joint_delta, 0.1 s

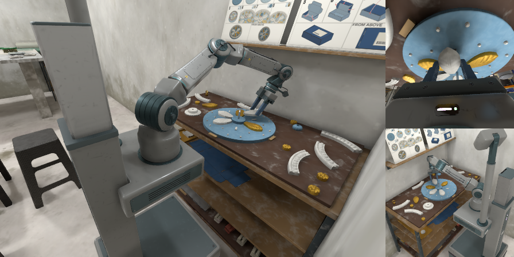R joints -19 63 -54 67 49 98 -1, 621 -21 78, -37 24 -90, -51 -86 -1, 54. Torso joints 403. Base. Camera -199 -502 458, 55 68 -49, 78 -62 2

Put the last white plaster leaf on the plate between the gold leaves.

R506501501507483490466490 B500500500
